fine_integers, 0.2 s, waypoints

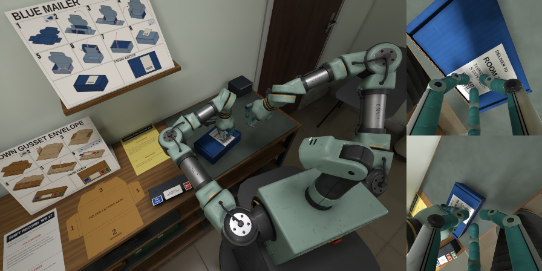R 462 -47 205, 44 20 -87, -80 -35 -49, 21, tips 0 -19 146, 16 10 146, -16 9 147. L 502 65 91, 1 0 -100, 91 41 1, 22, tips 0 19 147, 16 -9 146, -17 -10 147. Base. Camera -77 323 862, 62 -16 -77, -32 -94 -6
46158,-4715,20540,-22533,14716,-3788,2135,0,-1862,14636,1632,966,14644,-1597,922,14669,50176,6482,9065,17044,26336,107,2203,0,1929,14702,1601,-905,14612,-1669,-981,14652,0,0,0

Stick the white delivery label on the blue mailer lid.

46202,-4689,20509,-22545,14721,-3794,2191,0,-1870,14635,1640,959,14666,-1570,941,14643,50216,6441,8605,17053,26359,54,2258,0,1938,14709,1644,-918,14660,-1655,-977,14688,-3,6,4
